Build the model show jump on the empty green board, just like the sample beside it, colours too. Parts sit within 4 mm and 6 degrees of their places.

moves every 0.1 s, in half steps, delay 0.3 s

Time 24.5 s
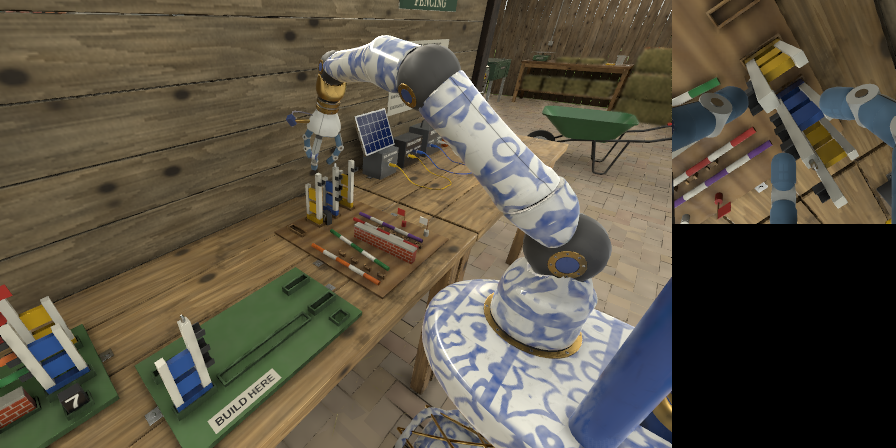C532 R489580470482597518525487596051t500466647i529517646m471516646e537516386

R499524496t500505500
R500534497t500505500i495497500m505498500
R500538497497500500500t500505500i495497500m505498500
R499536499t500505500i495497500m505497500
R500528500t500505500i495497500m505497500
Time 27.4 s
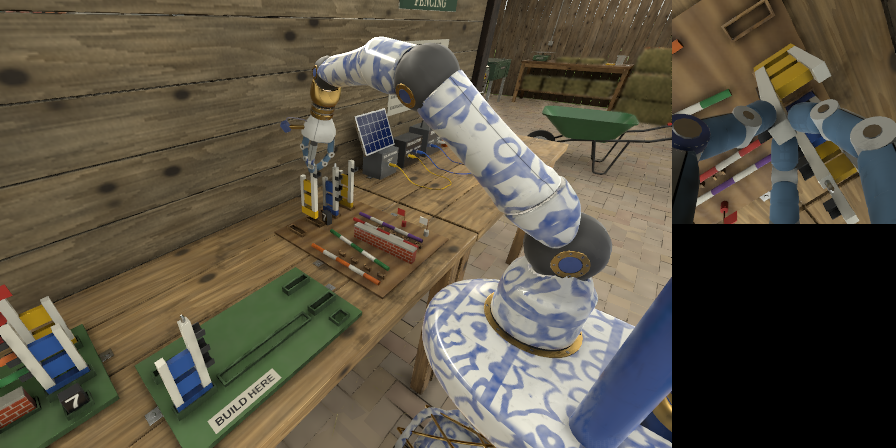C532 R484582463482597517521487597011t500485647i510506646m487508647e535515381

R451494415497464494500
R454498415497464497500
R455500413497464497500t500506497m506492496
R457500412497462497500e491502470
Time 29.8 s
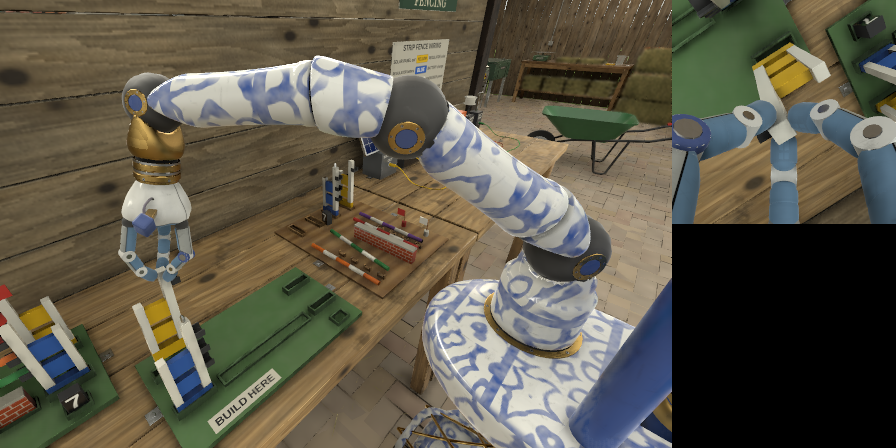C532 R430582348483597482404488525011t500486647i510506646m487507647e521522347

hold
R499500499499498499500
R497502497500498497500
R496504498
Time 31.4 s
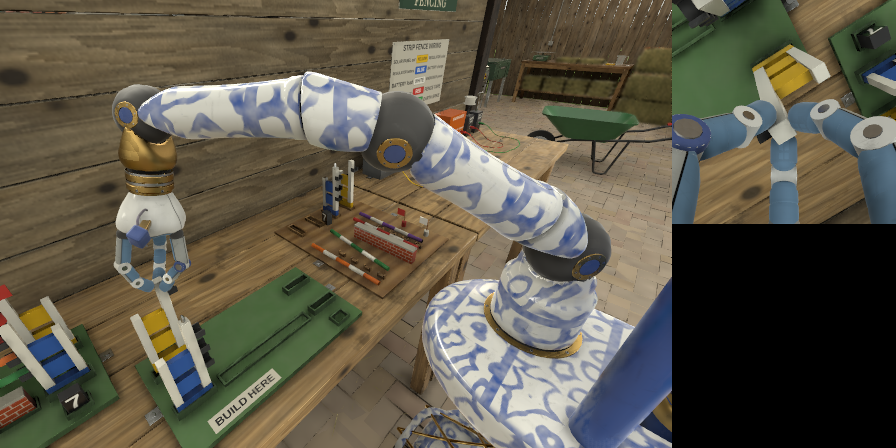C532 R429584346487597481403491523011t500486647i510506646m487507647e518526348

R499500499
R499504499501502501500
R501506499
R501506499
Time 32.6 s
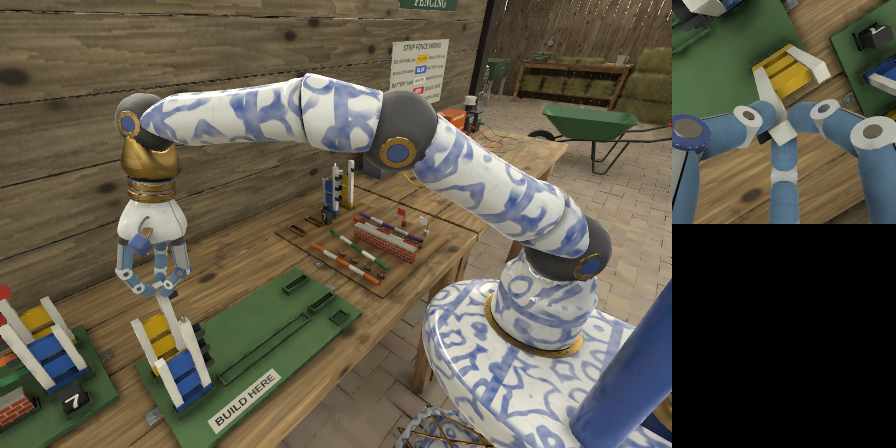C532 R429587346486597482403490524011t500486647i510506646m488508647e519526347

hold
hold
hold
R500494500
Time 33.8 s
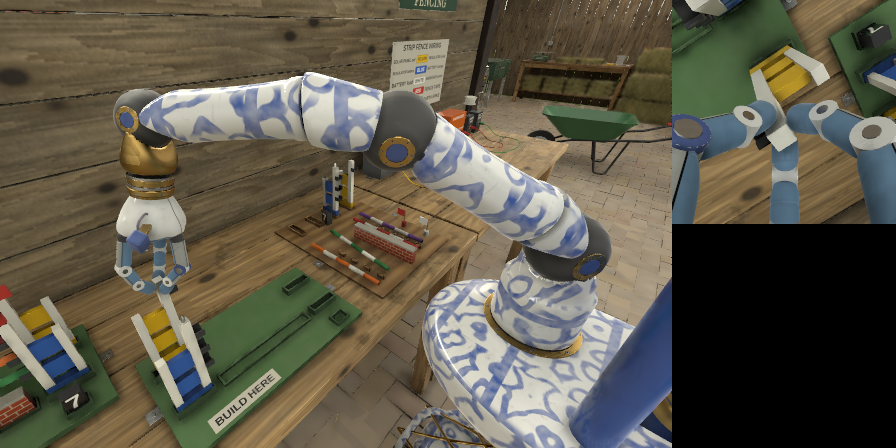C532 R429586346486597481403490524010t500486647i509505646m488508647e519526347

hold
hold
hold
R500502500501500499500
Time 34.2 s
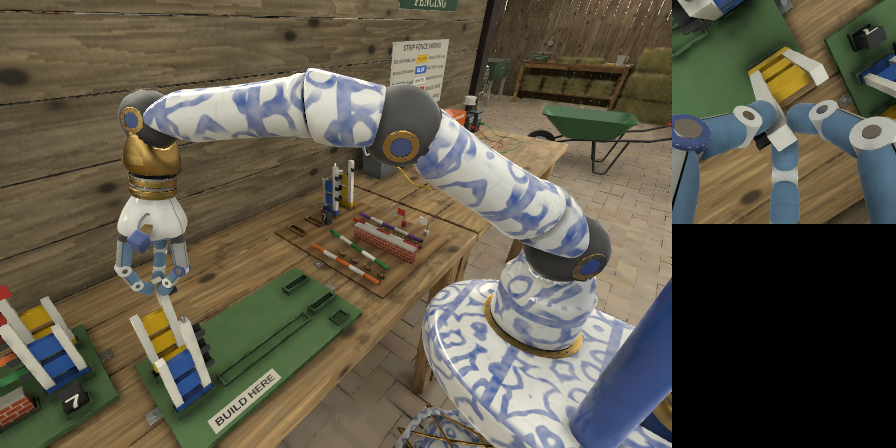C532 R429586346484597480404489525010t500486647i509505646m488508647e520524347

R500502500503500497500
hold
hold
hold
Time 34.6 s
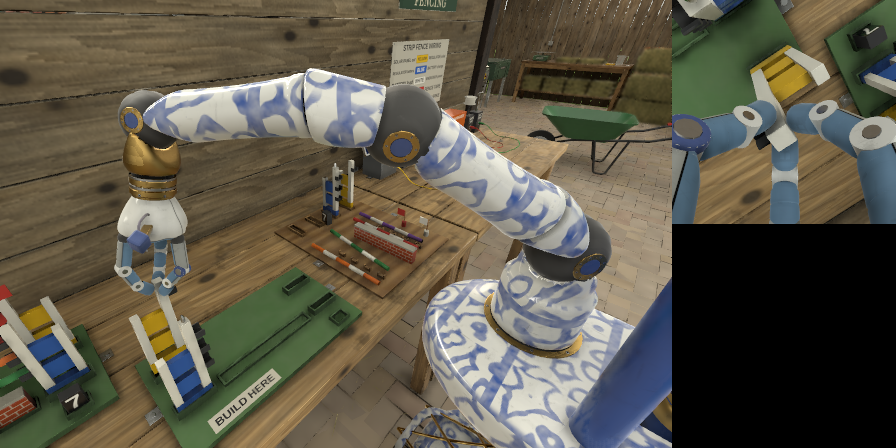C532 R429586346484597480404490525010t500486647i509505646m488508647e520524347

R501500501
R501500501499502501500
R501502501
R501504501
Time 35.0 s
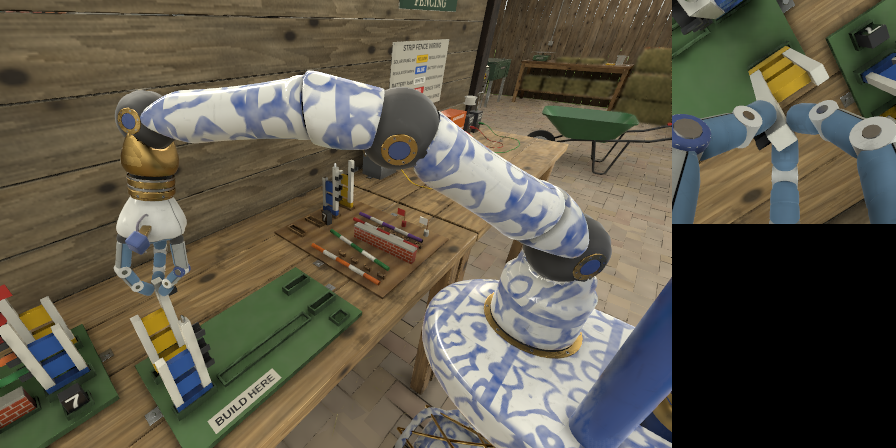C532 R429586346485597481404490525010t500486647i509505646m488508647e519525347

R500508500
R500508500
R500508500
R500508500
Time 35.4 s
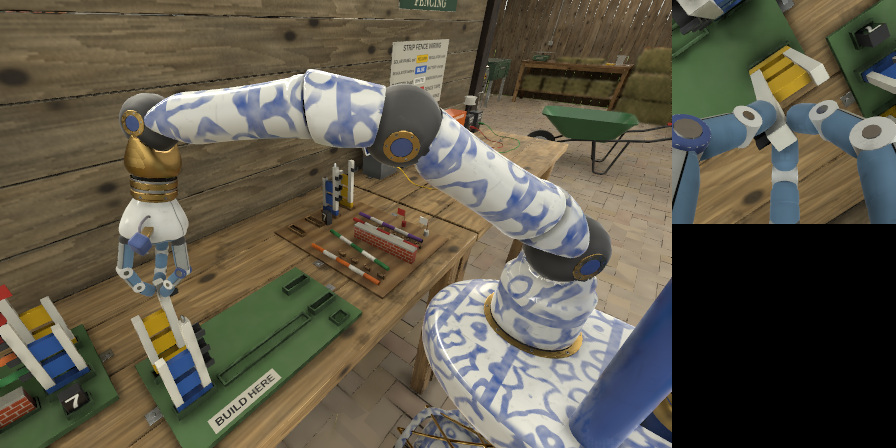C532 R429587346484597481404489526010t500486647i509505646m488508647e520524347

R500510500
R500500500
R500498500
hold
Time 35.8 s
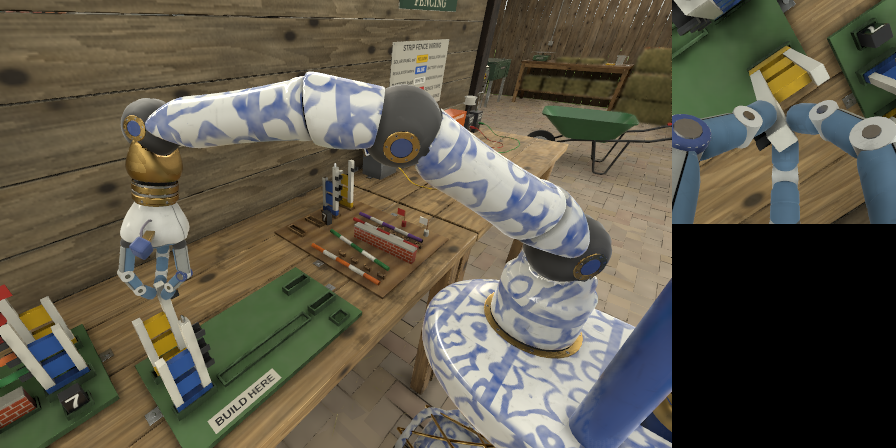C532 R429588346484597480404489526010t500486647i509505646m488508646e520524347

hold
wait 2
R500490500
R500482500
hold
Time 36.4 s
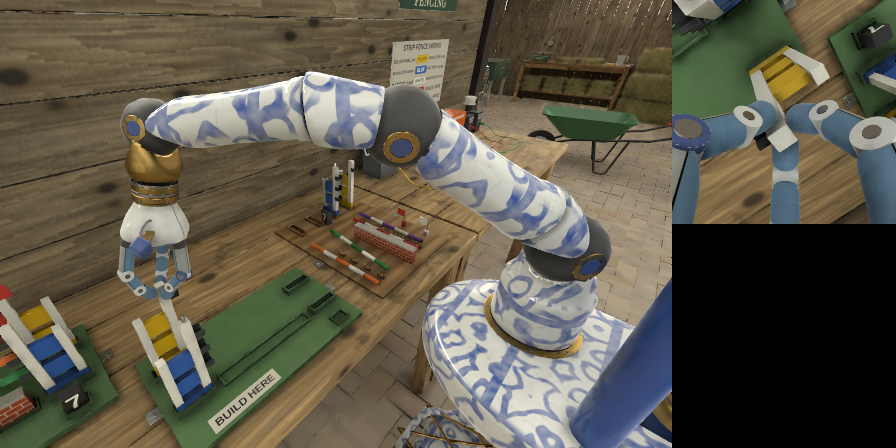C532 R429588346484597481404489526010t500486647i509505646m488508646e520524347

R501496501
hold
hold
R501498499499498501500
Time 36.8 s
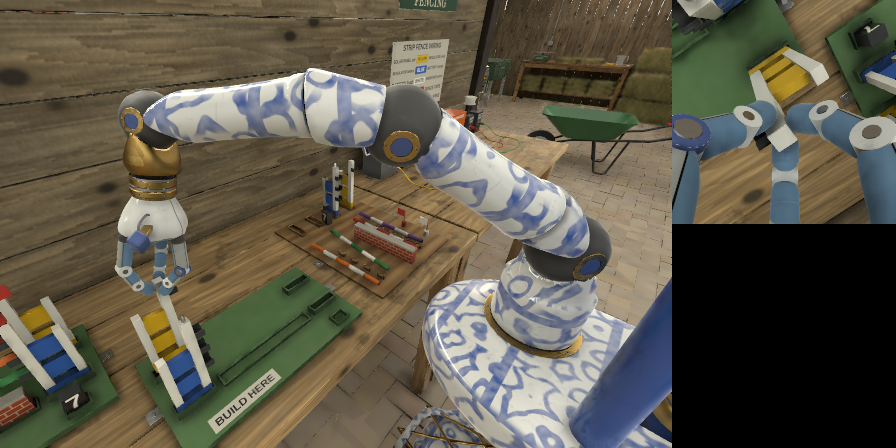C532 R429586346484597481404489526010t500486647i509505646m488508647e520524347

hold
R501498499500500503500
hold
R500498500500500500500
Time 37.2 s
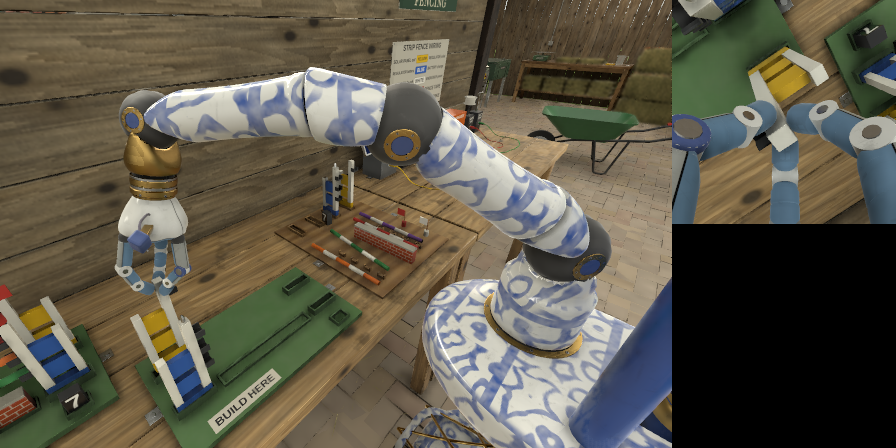C532 R429586346484597480404489525010t500486647i509505646m488508647e520524347

hold
hold
hold
R500502500
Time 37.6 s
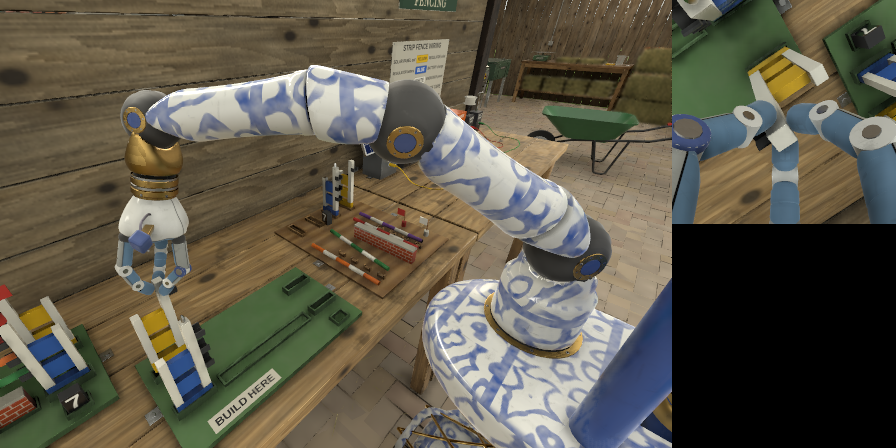C532 R429586346483596480404488525010t500486647i509505646m488508647e521523347

R500504500
R500506500
R501506501
R501508501
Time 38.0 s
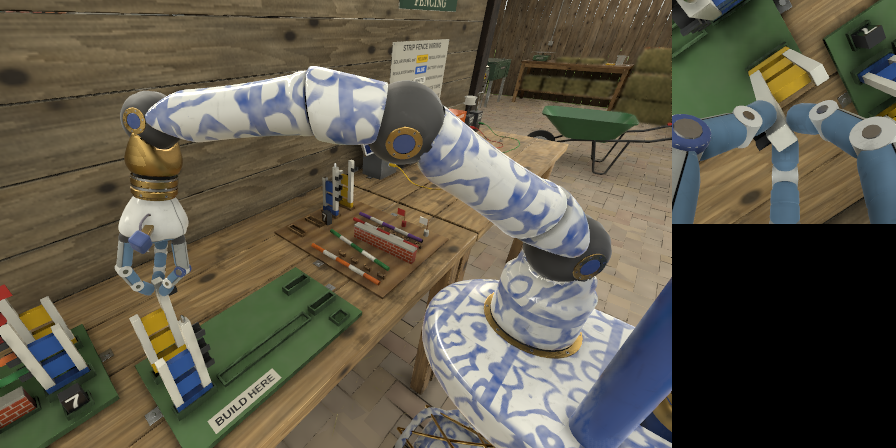C532 R429586346483596480404488525010t500486647i509505646m488508647e520523347

R500508500
R500508500
R500508500
R500510500
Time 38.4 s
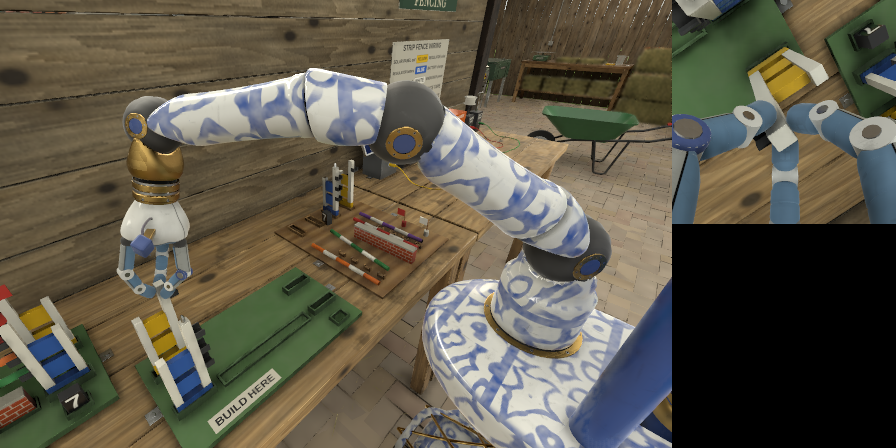C532 R429587346483596480404488525010t500486647i509505646m488508647e520523347

R500510500
R500508500
R500508500
hold
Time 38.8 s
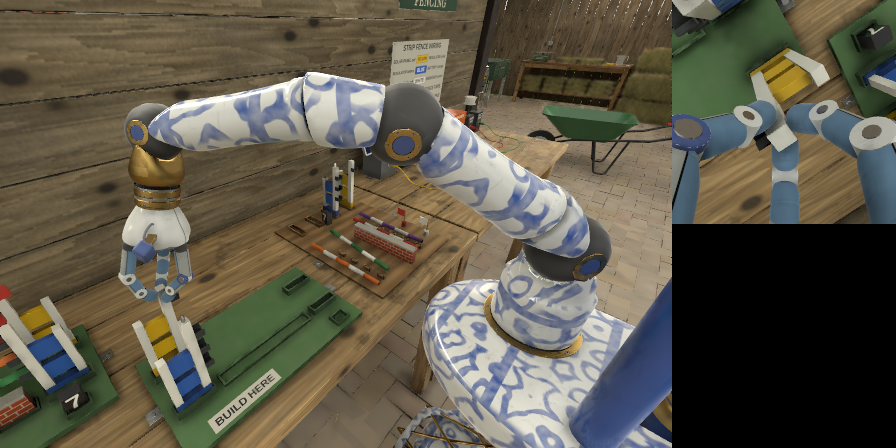C532 R429590346483596480404488525010t500486647i509505646m488508646e520524347

hold
hold
hold
R500500500
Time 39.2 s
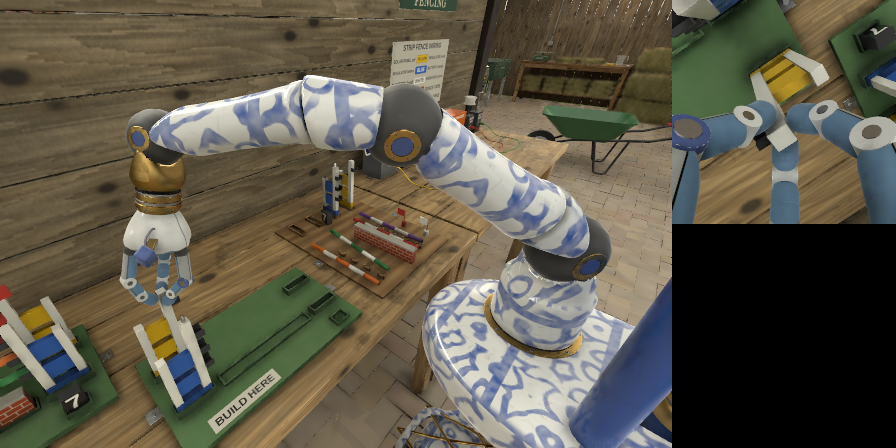C532 R429591346483596480404488525010t500486647i509505646m488508647e520524347

R499502501
R496504501499500499500
R496504501497500497500
R494504500
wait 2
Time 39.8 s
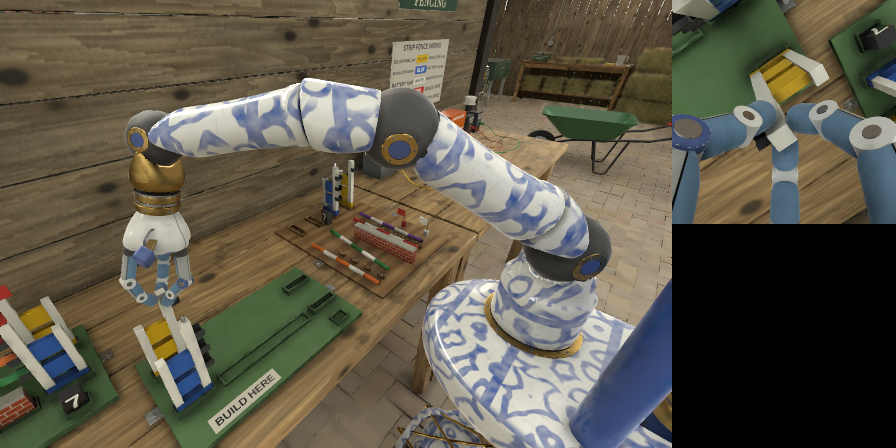C532 R428592346484597479404489525010t500486647i509505646m488508647e519525347

hold
Rt500504498i500499500m503496498
Rt500499500i499500500m501500500
Ri501501500m499500500
Rt500498500i502501500m498500500
Rt500498500i503502500m498501500
Rt500497500i503502500m497501500
Rt500491500i509505501m492504500
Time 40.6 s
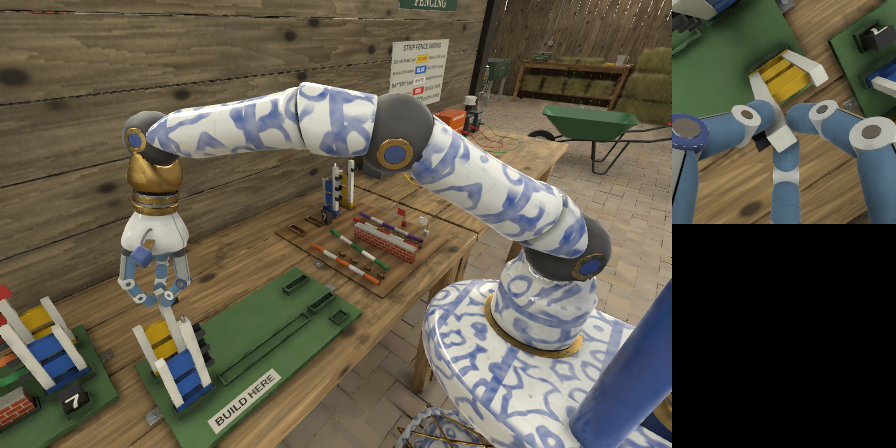C532 R428592346484596479404490526012t500484647i509505646m488509647e518527348

Rt500487500i513507501m488506500
Rt500484500i517509501m485508500
Rt500487500i515509500m487507500
Ri510506500
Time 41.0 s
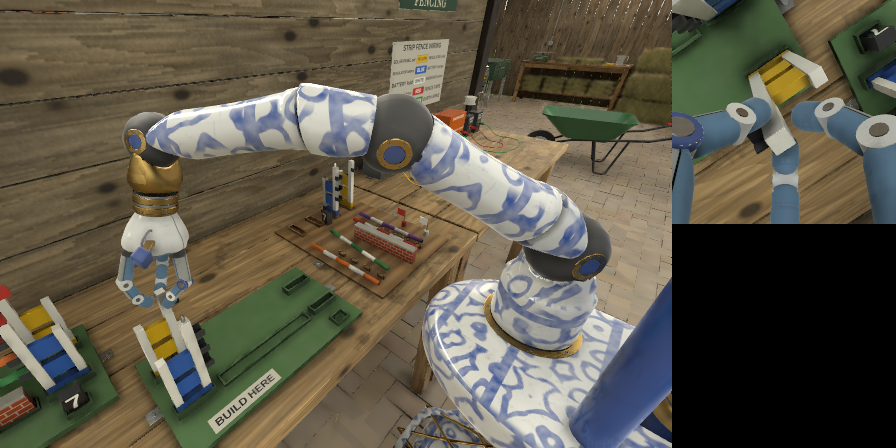C532 R428593346484596479404490526020t500480647i513508646m484510647e518527348

hold
hold
hold
R501490501
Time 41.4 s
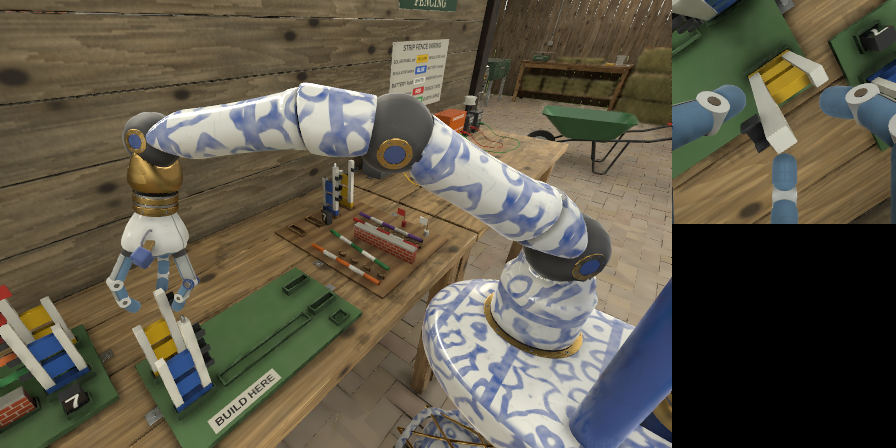C532 R428593346484596479404490526055t500464647i530517647m469518647e518527348

R501472501
R503460503
R505458506501500499500
R516470523500502497500
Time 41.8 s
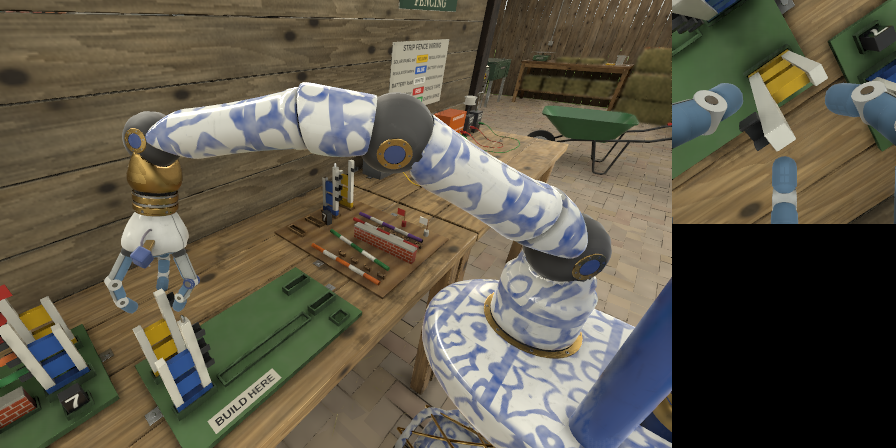C532 R428592346484596479404490526059t500463647i532519647m468519647e518526348

R534486548502506496500
R546500570502514493500
R547508580503522489500
R542514584505530487500
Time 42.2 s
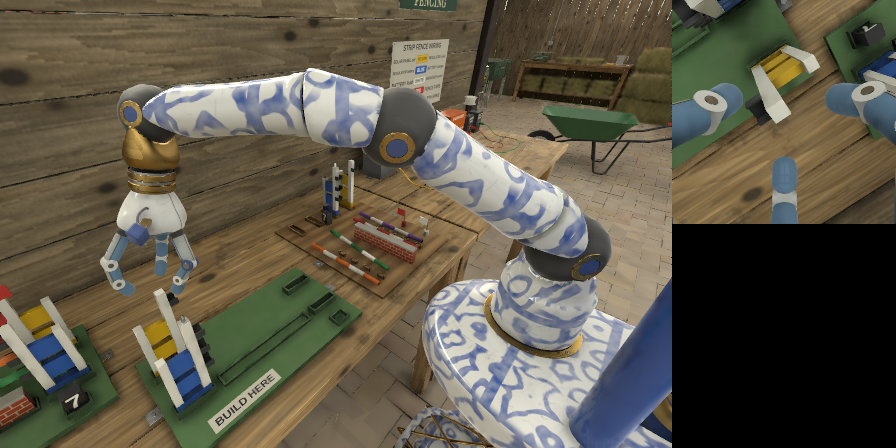C532 R430584348485597479404491526059t500463647i532519647m468519647e520524349

R541516582506532486500
R540516581508532485500
R535516582508534485500e497506511
R532518582506534486500e494508511
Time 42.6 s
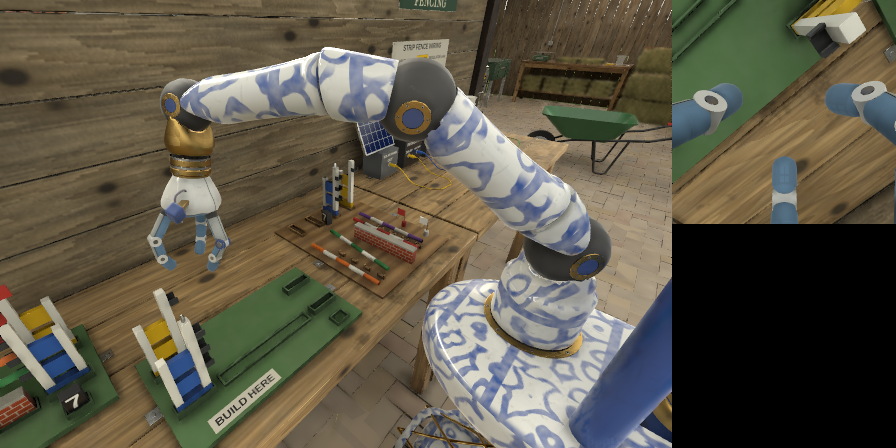C532 R438585362488598482408496538059t500463647i532519647m468519647e525517353

R532520582508534488500
R531518583510534488500
R531518583510534488500
R530520582510534490500
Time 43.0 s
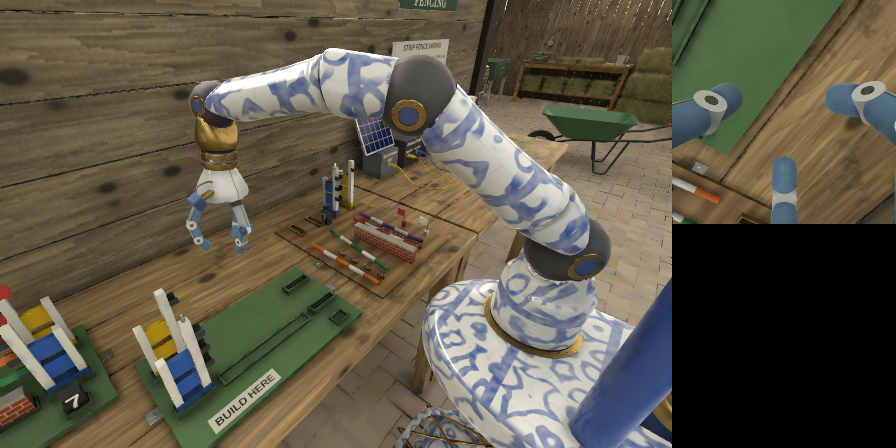C532 R448589382496599489422503563059t500463647i532519647m468519647e525517356

R531520583510534490500
R531518583510532490500
R531520583512532492500
R531520583513534493500
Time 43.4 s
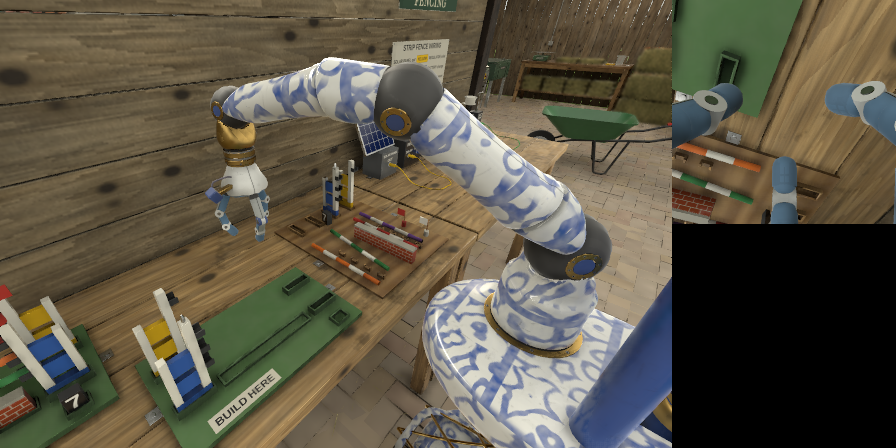C532 R456593401502600497441504581059t500463647i532519647m468519647e523520361

R532520582513534493500
R532520582513534493500
R534520580516534493500
R535522579516532493500
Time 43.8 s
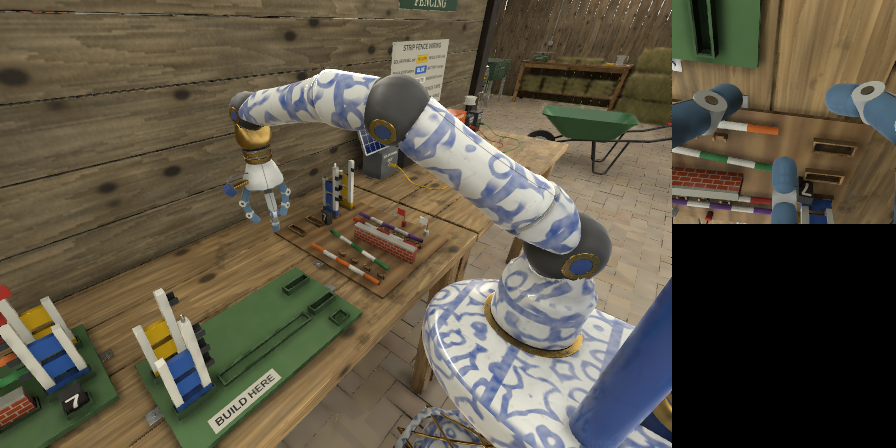C532 R463598419509600503464500593059t500463647i532519647m468519647e521525368

R535522579514532495500
R535522579516532496500e492534529
R540522578516532496500e493534528
R541522576517532498500
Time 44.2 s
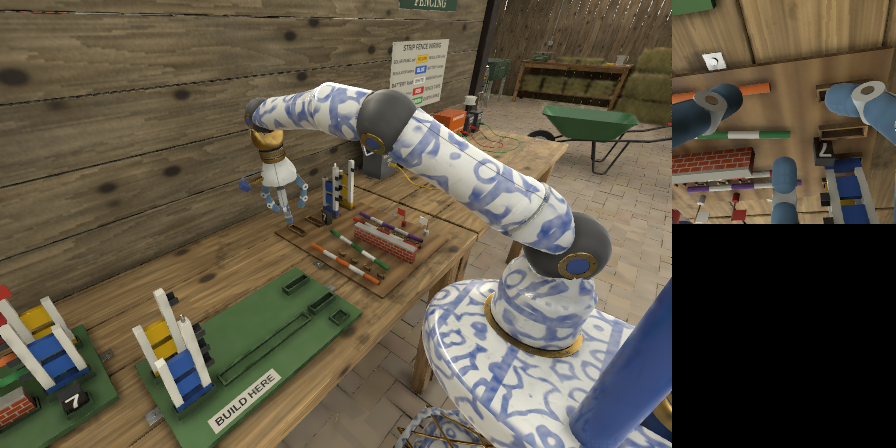C532 R471602437516598510489491599059t500463647i532519647m468519647e520531375

R545522578517532498500
R548524575516528499500
R550528574513522499500
R543530561510514499500
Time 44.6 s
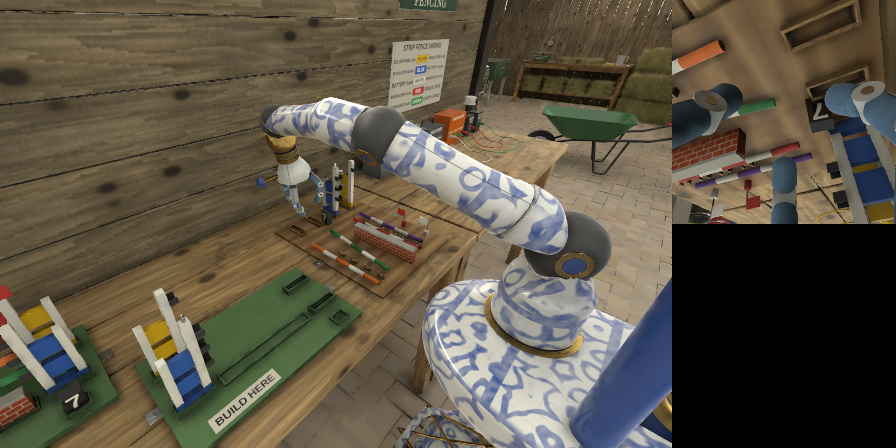C532 R480607454522596517513480597059t500463647i532519647m468519647e519538382

R528530539
R515520519
R505508506
hold
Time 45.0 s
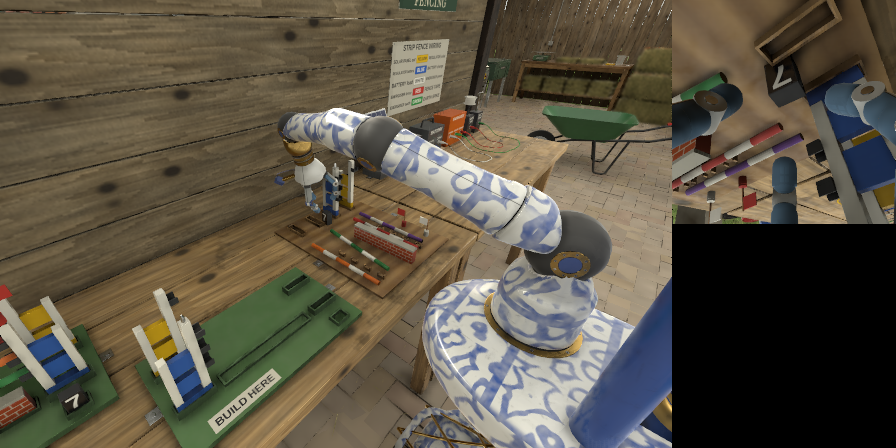C532 R491613470527594521529471591059t500463647i532519647m468519647e520544390

hold
hold
R503510503500504500500t500506500i496498500m504497500
R504522504500506500500
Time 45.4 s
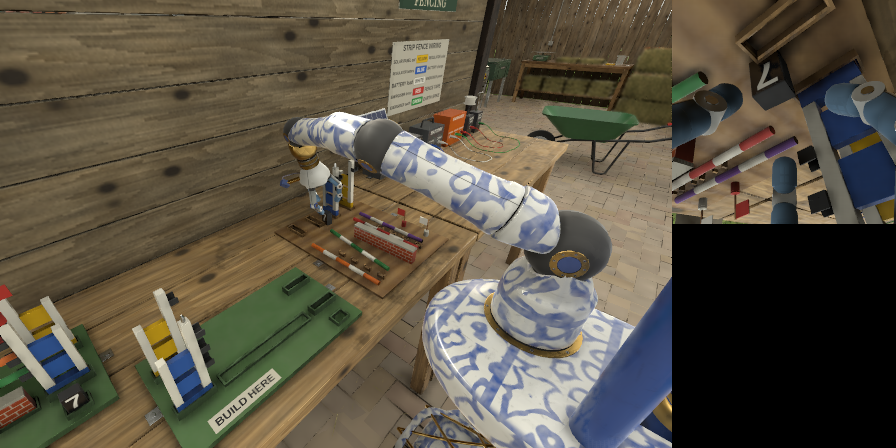C532 R493616472527594522529470591059t500463647i532519647m468519647e520545391

R503530506501506501500t500506500i496498500m504497500
R503532503501504501500t500506500i496497500m505497500
R501532501t500506500i496497500m505497500
R500526500t500506500i496497500m505497500
